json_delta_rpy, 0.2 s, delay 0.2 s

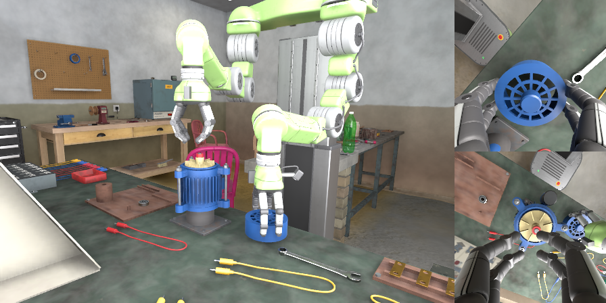R 540 -7 247, 0 0 -100, -50 87 0, 25, tips 18 -23 146, 18 18 146, -18 18 146, -18 -18 146. L 464 183 41, 0 0 -100, 71 70 0, 95, tips 19 57 147, 18 -55 147, -18 -55 147, -18 56 147. Base. Camera 1076 573 356, -75 -64 -18, -65 76 1

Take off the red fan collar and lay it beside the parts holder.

{"right": {"position": {"x": 0.4, "y": 1.4, "z": -17.8}, "grip": 0.23}, "left": {"position": {"x": -0.1, "y": 0.3, "z": -0.9}, "grip": 0.64, "index": {"index_x": 0.0, "index_y": 0.0, "index_z": 1.0}, "middle": {"middle_x": 0.0, "middle_y": 0.0, "middle_z": 1.0}, "ring": {"ring_x": 0.0, "ring_y": 0.0, "ring_z": 1.0}}}
